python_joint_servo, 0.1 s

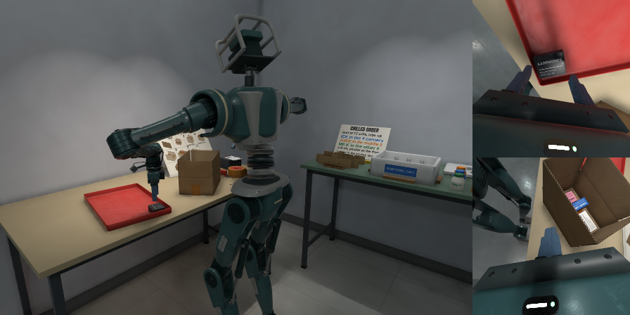R joints 69 88 -84 125 120 -56 -88, 325 -233 230, 0 67 -74, 94 25 23, 0. L joints 46 69 -75 122 -117 77 106, 331 292 87, 0 1 -100, 79 -61 -1, 74. Torso joints 467. Base. Camera -720 956 552, 63 -74 -24, -76 -65 0
right.servo_j([1.204, 1.528, -1.474, 2.178, 2.086, -0.972, -1.533])
right.gripper.move(0.000)
left.servo_j([0.807, 1.206, -1.308, 2.125, -2.050, 1.338, 1.853])
left.gripper.move(0.074)
torso.move(0.467)
base.move(0.000, 0.000, 0.000)

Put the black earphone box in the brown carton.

left.servo_j([0.843, 1.202, -1.368, 2.105, -2.057, 1.303, 1.582])
